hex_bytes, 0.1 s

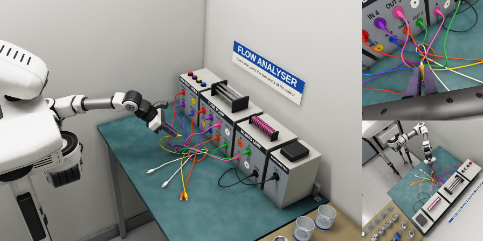R -31 905 1171, 70 71 4, 6 -1 -100, 8. Base. Camera 1028, 0 58 81, 100 0 0

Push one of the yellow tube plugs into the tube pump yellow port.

8106EA8A78C380272AFFD800800800
